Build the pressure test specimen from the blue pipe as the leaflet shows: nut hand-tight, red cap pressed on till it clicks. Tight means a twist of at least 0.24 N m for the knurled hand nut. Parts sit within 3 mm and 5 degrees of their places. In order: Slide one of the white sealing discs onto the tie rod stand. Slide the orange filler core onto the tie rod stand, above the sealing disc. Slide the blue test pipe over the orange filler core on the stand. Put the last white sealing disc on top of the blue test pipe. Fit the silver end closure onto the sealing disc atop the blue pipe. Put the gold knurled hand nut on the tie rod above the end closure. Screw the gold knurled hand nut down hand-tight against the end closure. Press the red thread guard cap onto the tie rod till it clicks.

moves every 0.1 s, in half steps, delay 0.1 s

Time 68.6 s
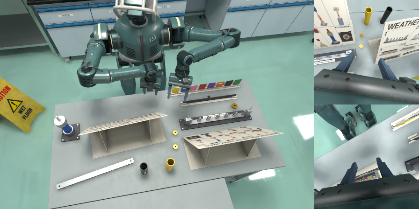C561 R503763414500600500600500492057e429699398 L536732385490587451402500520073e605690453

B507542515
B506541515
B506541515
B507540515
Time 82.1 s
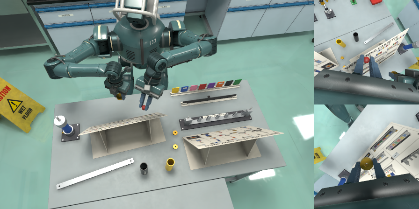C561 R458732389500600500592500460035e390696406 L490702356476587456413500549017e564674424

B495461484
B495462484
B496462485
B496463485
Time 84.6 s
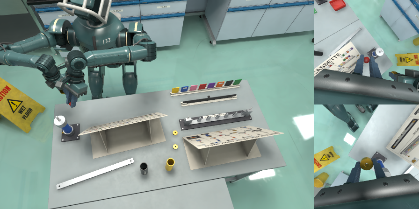C561 R388732397500600500584500446035e320696426 L414702360469587461422500562017e495674415

R494470462e513470502 L529522499500506500500
R492466431e523474493 L550536498500510500500
R487474409e533476485 L561546499500512500500
R482486394e539482479 L565550498500514500500
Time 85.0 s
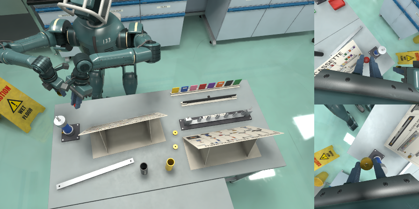C561 R386728389500600500584500446035e323692426 L419706360468587462424500565017e502676414

R483496390500498500500e546490472 L558546498500514500500
R484510394e550502467 L544534498500510500500
R486520406 L529524499502506499500
R487528428 L517512501502504499500
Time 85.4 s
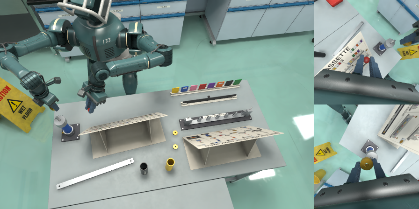C561 R383727367500600501585500447035e332690420 L431715360464586465430500572017e515683415

R491528454
R496518480
hold
R502500499
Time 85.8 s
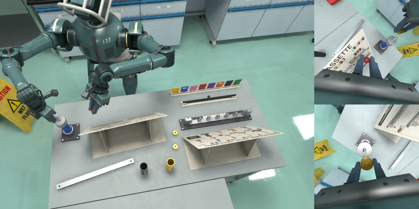C561 R381732357500600500585500447035e337693416 L433717360464587466432500573017e517685416

hold
R501502502
R504504513
R510508524
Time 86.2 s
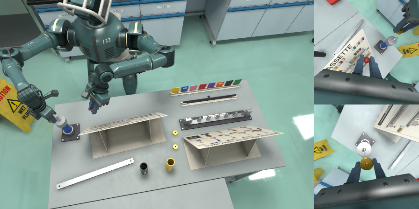C561 R381732357500600500585500447035e337693416 L433716360464587466432500573017e517685416

R513508527
R510508524
R505510515
R502514506
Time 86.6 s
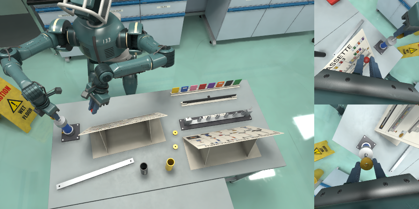C561 R383734362500600500585500447035e335693417 L433716360464587466432500573017e517685416

R500514500
R500514500
R500514500
R500514500
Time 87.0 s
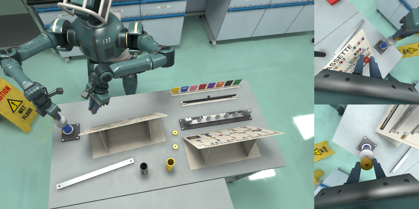C561 R384737362500600500585500447035e334694417 L433716360464587466432500573017e517685416

R500508500
R500502500
hold
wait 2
R500516500
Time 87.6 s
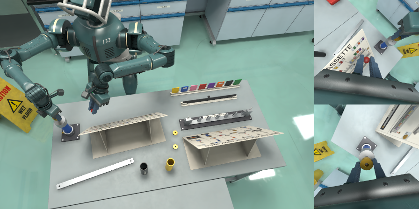C561 R384739362500600500585500447035e333695417 L433716360464587466432500573017e517685416

R500530500
R500536500
R500524500500506500500
R500512500500542500500 L500500500
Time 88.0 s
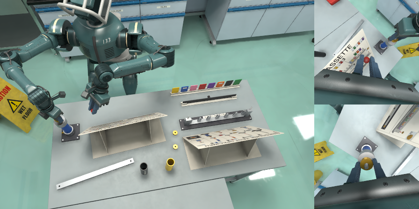C561 R383744363500600500585500447035e332698417 L433716360464587466432500573017e517685416

R501506497500582500500
R501506497500604500500e501488504
R501506497500608500500
R501506497500610500500
